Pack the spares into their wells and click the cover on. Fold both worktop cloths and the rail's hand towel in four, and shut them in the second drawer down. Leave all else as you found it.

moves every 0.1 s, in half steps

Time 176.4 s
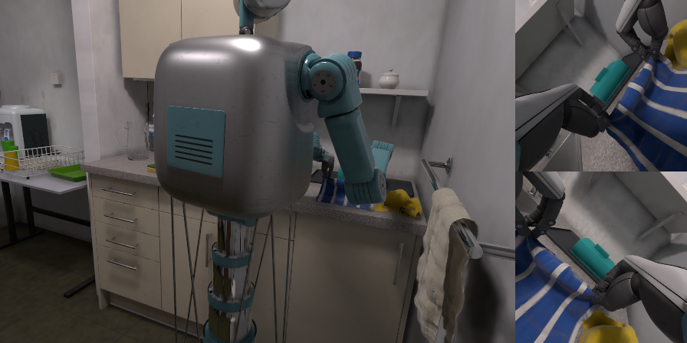C515 R610585552510594532528466590000t514538624i521547625m504548625e570562451 L570585565513594531441532426000t518454622i521442626m503455621e476550538

R495500485506500499500 L495500483506500497500e492504501
R492500473510500496500 L489500471509500494500e488506504
R488504465514500496500 L486502466513500494500e487506506
R488508461515500495500 L486508464514502496500e491504506
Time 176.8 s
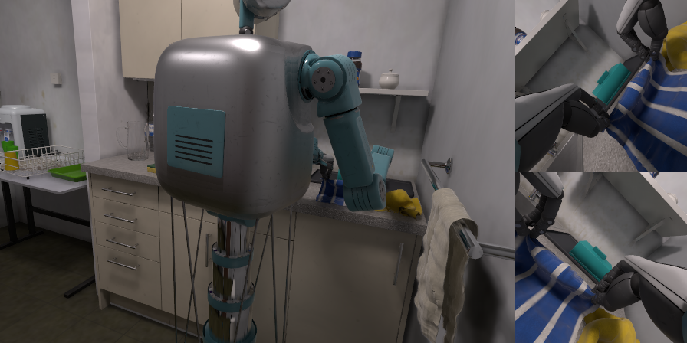C515 R608585546512591539527459587000t514538624i521547625m504548625e568563444 L568585560516591538442540429000t518454622i521442626m503455621e474551538

R490514461514500496500 L488516465514502496500e495502505
R490520465514500496500 L487522468514500496500e498500502
R491526469514500496500 L487526470514500496500e499502496
R491530471514500498500 L490528473514500496500e498508486
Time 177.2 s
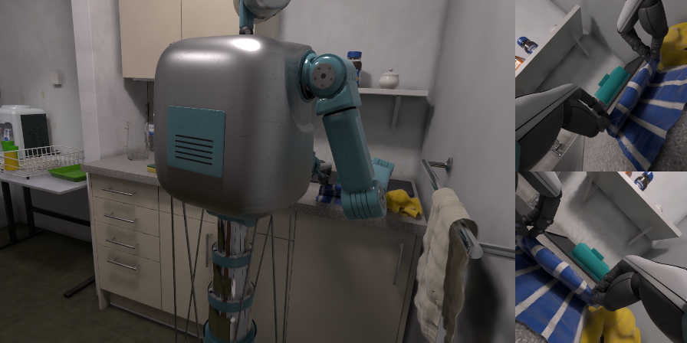C515 R606589540515586548526449582000t514538624i521547625m504548625e564565433 L566590553520586547444549434000t518454622i521442626m503455621e473551539

R492534475514500498500 L490532475511500494500e499512480
R495536479514500496500 L493534479511500494500
R495538485512500496500 L493536483512500496500
R496534486510500496500 L496534486510500496500e499516470
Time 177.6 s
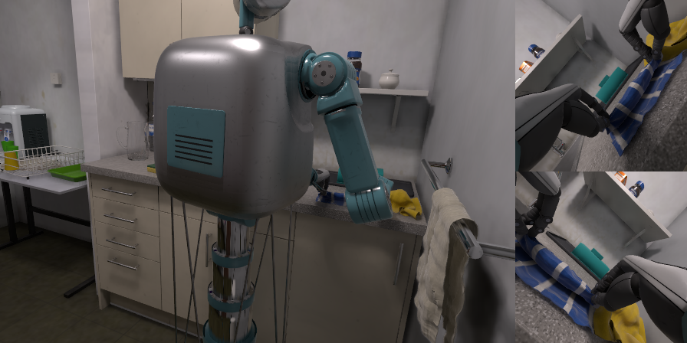C515 R605597536517581556524441577000t514538624i521547625m504548625e564563425 L564597549523581554446557438000t518454622i521442626m503455621e473554534

R496528490508500497500 L496530488508500497500
R497520492506500499500 L497522492506500499500
hold
R500502500
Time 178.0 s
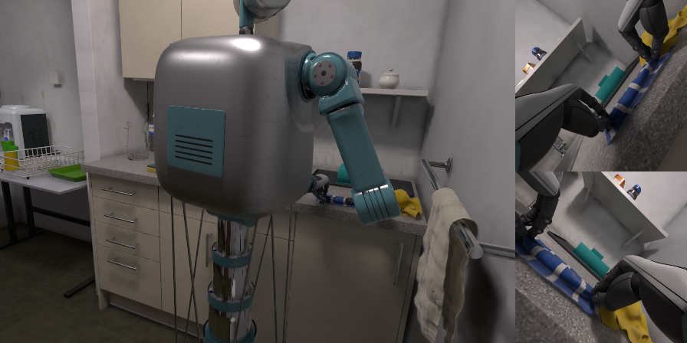C515 R605600534518579559524439575000t514538624i521547625m504548625e567562422 L564600548523579557446559440000t518454622i521442626m503455621e473555530

hold
hold
R500498498t508543474i496472482m502485490 Lt504465477i497532483m502505497
Rt505526488i498488493m501497496 L498498498t501482490i498519491m501496500
R499496496t502501498i500509500m500513500 L498496498t498507500i499500498m500484503
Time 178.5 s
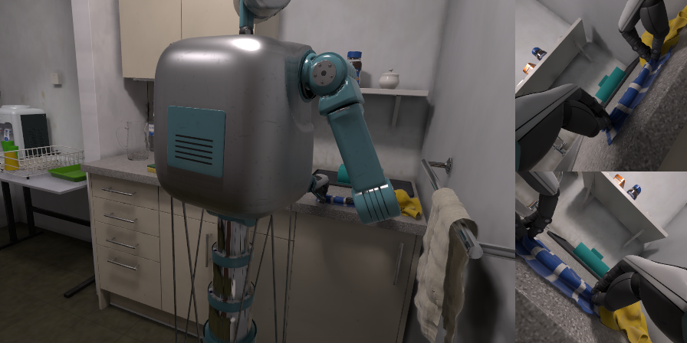C515 R605600534518579559524439575000t514539624i522549625m504550625e567561422 L563600548523579557446559440000t520453622i520441626m505452621e472556530

R497496496t501489500i500517500m500516500 L499496496t496519502i500493499m499481503
R497496496t501485501i499518500m500517500 L499496496t495522503i502492499m499480504
Ri499513500m500509500 Li501492501m499491502
Rt500495500i499504500m500503500 Lt499505501i500498501m500498501
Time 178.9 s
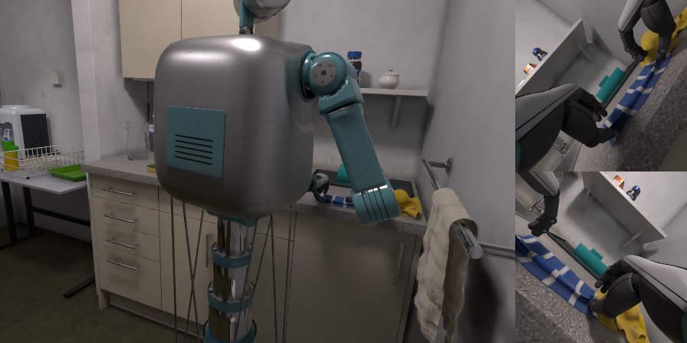C515 R605599534518579559524439575026t515527624i521567625m504567625e566562421 L563599547523579557446559440026t515474624i521433625m504432625e472556530

Rt500499500 Lm500501500
R500500500t500501500 Lt500498500i500501500
hold
L500498500t500499500
hold
R500500498 L500500498
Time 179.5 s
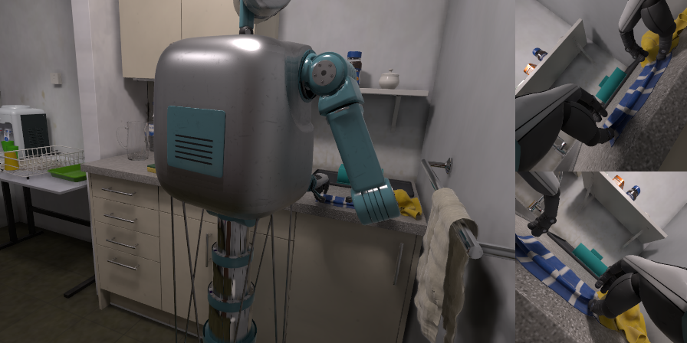C515 R605599534518579559524439575024t515527624i521567625m504567625e566562421 L563599547523579557446559440024t515473624i521434625m504433625e472556530

R496496486 L494498487
R488490476498500500500 L488492474498500500500
R482478477490504504500 L478478475488504502500
R481466485481508507500 L471466486479508505500
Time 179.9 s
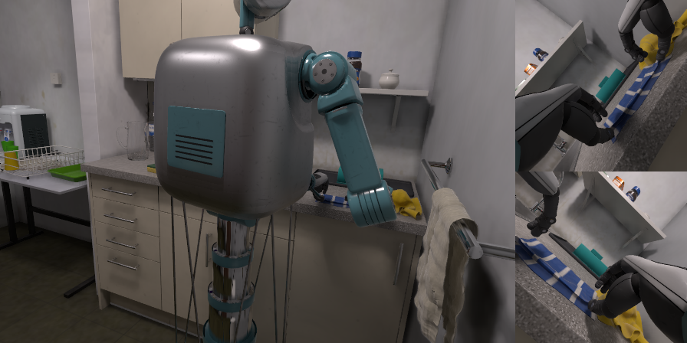C515 R602597530518581556525441577024t515527624i521567625m504567625e561563419 L561597543523581554445556438024t515473624i521434625m504433625e469557531

R486460498473512510500 L469460509473512508500
R492460511469512511500 L473458523469514509500e459488559
R495460519467514511500e487514571 L476458526467514511500e463482561
R495462519469514511500e516504562 L478458524469514511500e468480554
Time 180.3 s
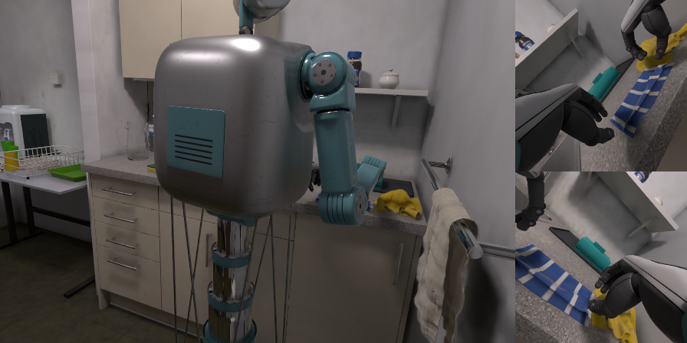C515 R600589530515592537536460584024t515527624i521567625m504567625e550568431 L555589545521592532436538434024t515473624i521434625m504433625e460555542

R496470515475510510500e528500546 L483466519475510508500e476482540
R497478509483506507500e526496534 L488476514483506505500
R499488504490504504500e515498518 L493488507490504502500
hold
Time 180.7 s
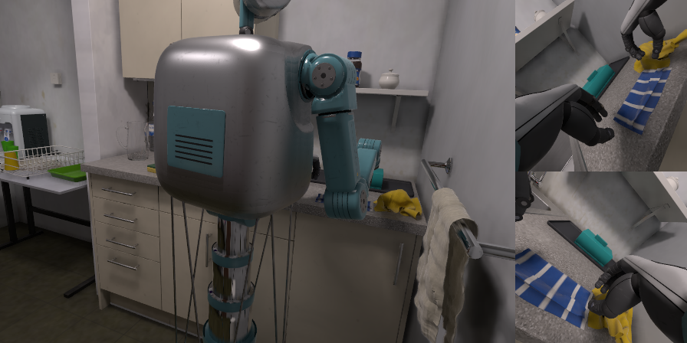C515 R599584532512596524543473586024t515527624i521567625m504567625e555568438 L552584548519596519431527433024t515473624i521434625m504433625e456552549

hold
hold
R503506504496496501500t500504500i500497500m500496500 L511508504497496505500t500495500i500505500m500505500
R506514509492494503500 L524516508493492507500
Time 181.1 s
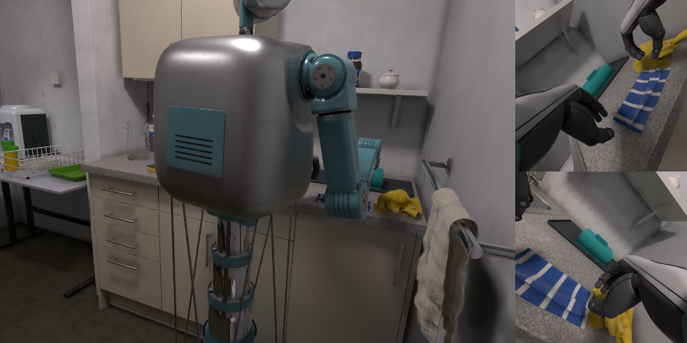C515 R599584532511597522543475587023t515528624i521566625m504566625e556567439 L552584548518597517431525432022t515472625i521435626m504435625e457552549

R510520515490494504500t500504500m500496500 L534522511491488508500t500495499i500503499m500501500
R511522518488492504500i500497500 L538526512489484510500t502483494i499511496m500505498
R511522518487490506500t500504499i500498500 L541528514487484510500t500499500i500501500m500501500
R511524518487490506500t502516495i500490497m500495498 L541528514487484510500t500504501i500498501e558476485
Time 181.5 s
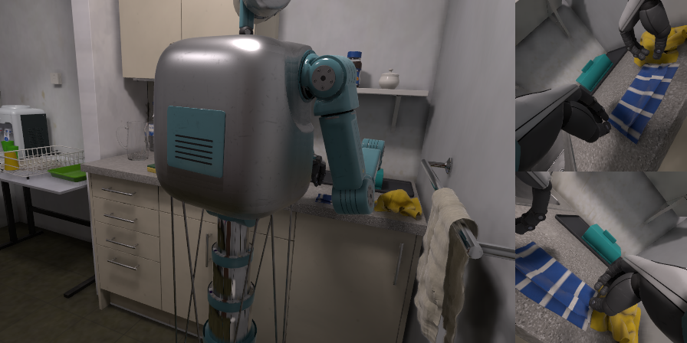C515 R601589535507599514538484591015t515532624i521562625m504562625e561566444 L560590550510599511437514424003t516460622i521444623m504440624e468551544

R511530520487490506500t500499500i500501500m501500500 L540530512489484510500e558468493
R511536520485490506500t501507498i500496499m500497499 L536530510491486509500e556466495
R509542517488492504500t499492502i500504502m500502501 L526536508493490507500e542472495
R506544513492496503500t500502500i500499500m500499500 L515538506494494503500e527480494
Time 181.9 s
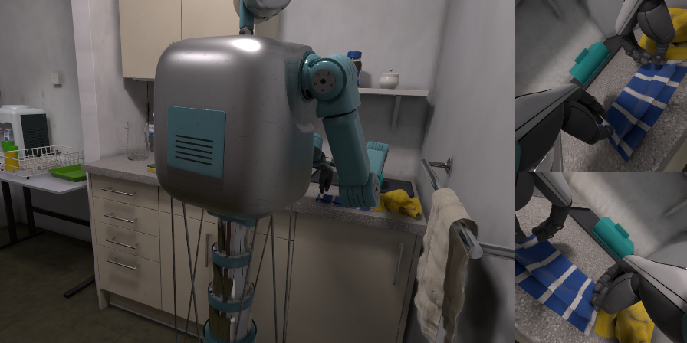C515 R604596539502600505532495595005t516539622i521559624m504560624e567564450 L567597552502600504444504417014t515467624i521439625m504439625e479544542

R503538506496498501500t499494502i500503501m500502501 L507536503e514490496
R500528502 L502528500e508496499
R500516500 L500516500500500500500
R500506500
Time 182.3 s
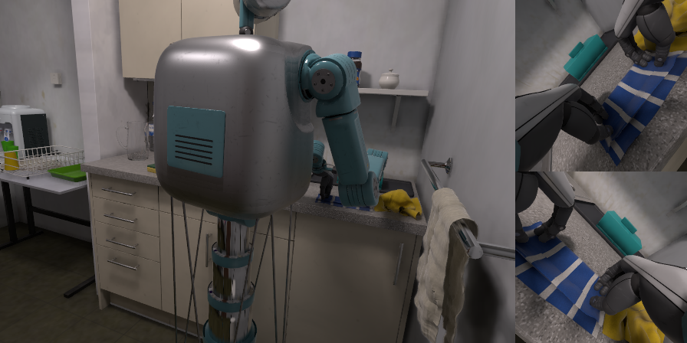C515 R604602540501600503531497595012t515534624i521561625m504561625e566563451 L568603553501600503445503417014t515468624i521439625m504439625e481542542

Rt500498500
hold
Rt500495500i500503500m500503500 Lt500504501i500496500m500497500
R500502498t500488501i500508500m500509500 L498502498t500511501i500491500m500491500
R497500494t500480500i500513500m500514500 L497502496t500519500i500486500m500486500
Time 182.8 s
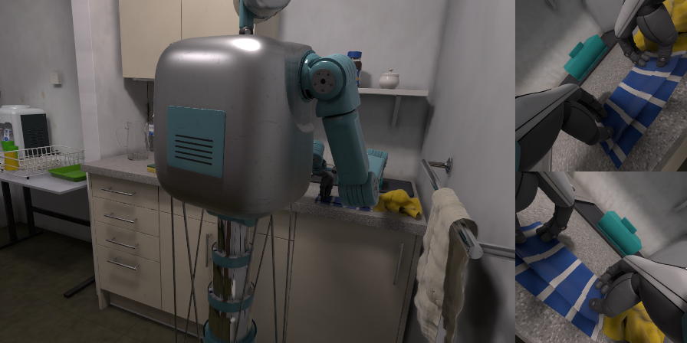C515 R604602540502600503531496595025t515527624i521567625m504567625e566563451 L568603552502600503445503417025t515473625i521433625m504433625e481543542

R497502492t500474499i500516500m500516500 L495502495t500525499i500483500m500483500
R499502492t500477498i500512500m500512500 L495502495t500523498
R499502492t500483498i500509500 L495502495t499517498m500491500
R499502494t499490499i501507500 L495504495m500495500
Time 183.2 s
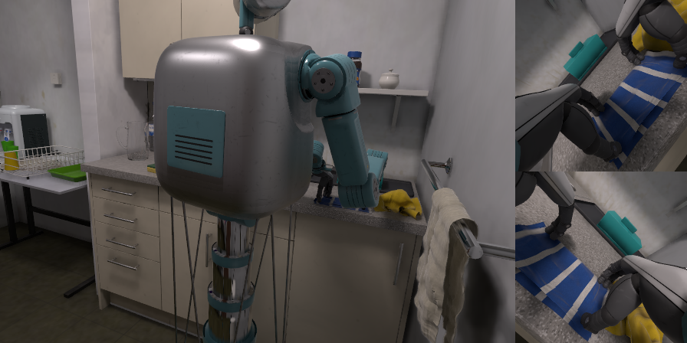C515 R603603538502600503531497595063t516502622i521580625m504581625e566564449 L567603551501600503445503416065t515498623i521419625m504418625e481543542

R499500494t500506502i500495500m500496500 L497502494t500493501i500505500m500503500
R499500494t501527500i500483498m500491498 L497502494t501471499i500516498m500510498
R499502494t503545493i499472494m500485497 L497500494t503454493i499526495m500516497
R497504494t503545488i499474492m500485496 L495502495t504455487i499527492m500516496
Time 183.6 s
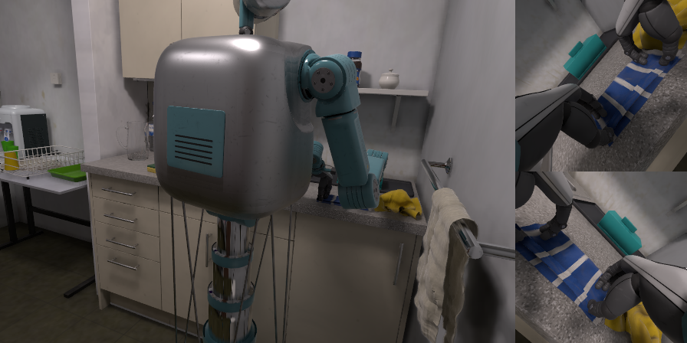C515 R603603537501600503531497595014t517535621i520559621m504569623e566564448 L566603550501600503445503417014t517464620i520440622m504430623e480544542

R497502494t499484502i500518503m500510502 L497502494t499516502i501484502m500491502
R499498494t498469506m500515503 L497500494i501474505
R499498492 L497500494
R499504492t499486500 L497502494t499514501
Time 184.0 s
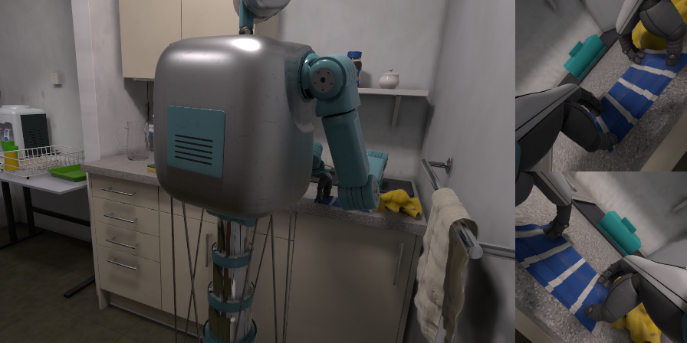C515 R602602535502600503531496595051t516515624i521581626m504581625e565564447 L565603549502600503445503417051t515485624i521419625m504419625e479544542

R499504496t499492500 Lt500508500
Lt499506500
Rt498495500
L498504500
Rt498498500
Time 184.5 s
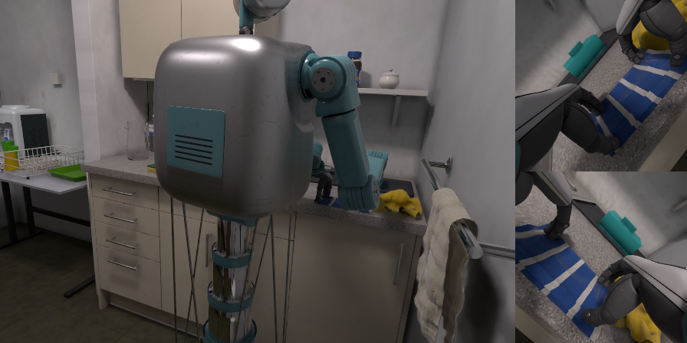C515 R602602535501600503531497595057t516509624i521581626m504582625e565564446 L565603548502600503445503416056t516490624i521418625m504419625e479545542

R500504500496500501500t498499500 L500504500498500502500
R502504500494500503500 L500504502496500503500t498502500
Rt498500500 L500504502496500503500t498501501
Rt498501500
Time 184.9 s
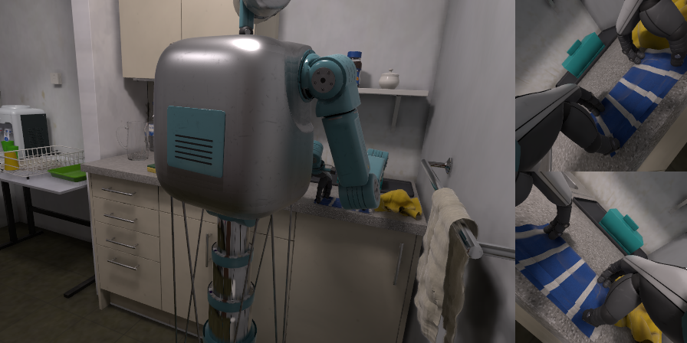C515 R602603535500600500531500595057t516509624i521582626m504582625e566564447 L565603548500600501445501416057t515490625i521418625m504419625e480544541

R500502500 Lt499500500m500499500
Rt498501500 Lt499500500
Rt498502500 Lt499499500
hold
Rt498499500i500504499m500504500 Lt499503499i500496500m500495500
R500504498t498492500i500509500m500509500 L498504498t499510499i500489500m500488500
R499504496t498485500i500513500m500513500 L497504496t499516499i500483499m500482500
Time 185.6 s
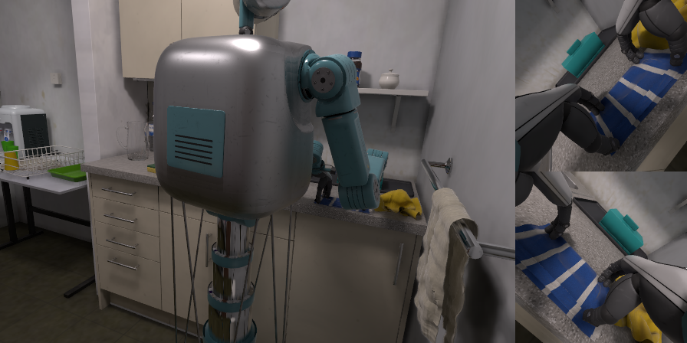C515 R602603535500600500531500595061t515509624i521586625m504585625e566564447 L565603548500600501445500416064t515493624i521414625m504414625e480544541

R499504494t498484499m500511500 L495504497t499514500i500484499m500483500
R499504492t499487499m500506500 L495504497t501505500i500491499m500488499
R499504492 L495504497t501499500i500501500
R499502494t500495499 L495502495t501497500i500505501m500497500
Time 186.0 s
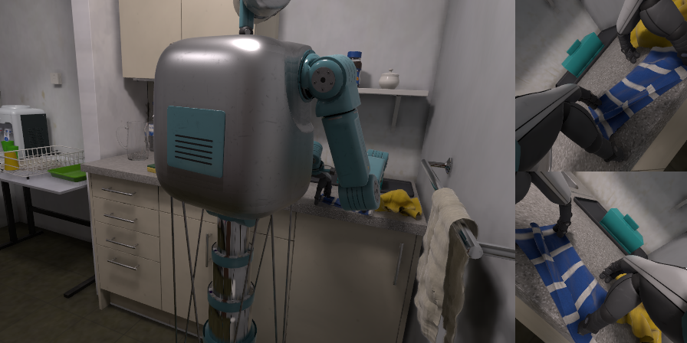C515 R602603534500600500531500595088t514493624i521595626m504596625e565564446 L564603547500600501445501417090t515504624i521400625m505398624e479545541

R499502494t500499499 L495502495m499500501
R497504492t500500499 L497502494m499502501
R497504492t500501500m500499500 L497504494i500502500m499504501
R497504494t500502500 L495504495i500502500m499505501
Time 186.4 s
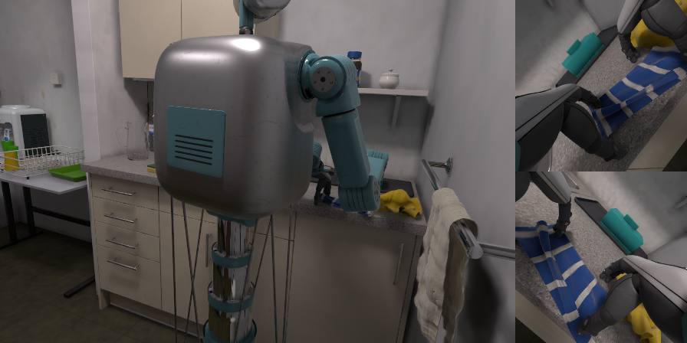C515 R601603532500600501531499595088t515493623i521595626m504597625e565565445 L563603546500600501445501417087t515502624i521404625m504398625e478545541

R499504496t500502500 Lm500506501
Rt500503500 Lm500506500
L500506500m500506500
Rt500503501 Li500499500
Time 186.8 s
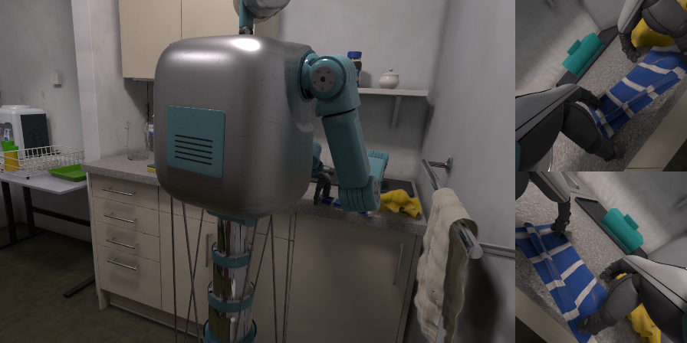C515 R601603532500600500531500595086t515495624i521595626m504596625e565565444 L563603546500600501445501417084t515502624i521405625m504402625e478546541

Rt500503501 Lm500504501
Lm500504501
R500502500t500505501i500499500m500498500 L500504500t500497500i500502500m500505501
R500492500t500510500i500494500m500493500 L500494500t500492500i500508500m500508500e502492510
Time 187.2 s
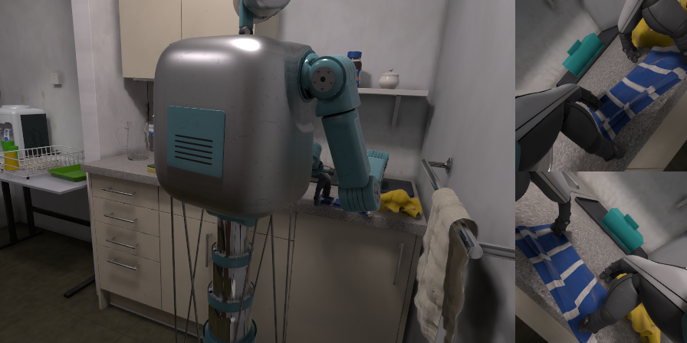C515 R601603532500600500531500595082t515497624i521594626m504595625e565565444 L563603546500600501445501416080t515501624i521406625m504405625e478546541

R500478502t500513500i500489500m500488500 L498478500t500487500i500512500m500512500e504480522
R501458504504500497500t500512500i500489500m500488500 L494460503500502500500t500487500i500512500m500512500e498468539
R498442502506504497500t500512500i500489500m500488500 L487448506502508498500t500488500i500512500m500512500e488466549
R498444502508506497500t500511500i500489500m500489500 L475448510503512495500t500499500i500503500m500504500e470476551
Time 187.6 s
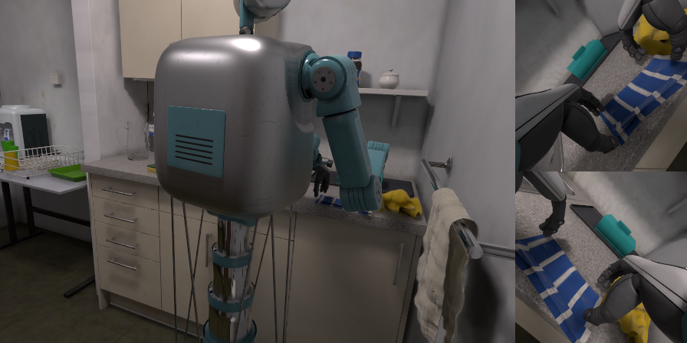C515 R601593532502600503533497594051t515513624i521580626m504580625e566564444 L561594547501600502442503419050t515486624i521421625m504420625e477540548

R496452503510506498500i500495499m500497499 L466452514505516495500t501485498i500510499m500505499
R496466503508504499500t500498500i500499500m500499500 L468462515505516495500t500499500i500504500m500503500
R498478502506504497500t500501500i500498500m500498500 L478472512506512497500t500497500i500503500m500504500
R500488502t501513498i500490499m500495500 L489484506504506497500t500491499i500507499m500504500
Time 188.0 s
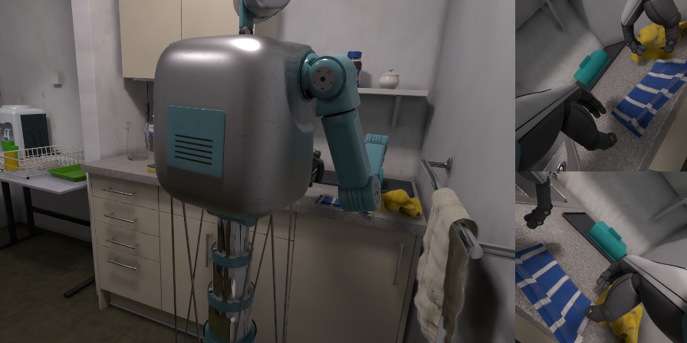C515 R601587533504600508536491593043t515517624i521575625m504576625e565565444 L555587549505600506435508425041t515481624i521426625m504424625e469538557

Rt500501500i500499500m500499500 Lt500501500i501500500m500501500
Rt500499500i500501500m500500501 Lt500494499i500504499m500503499
Rm500501500 Lt500504501i500496501m500500501
Lm500500501
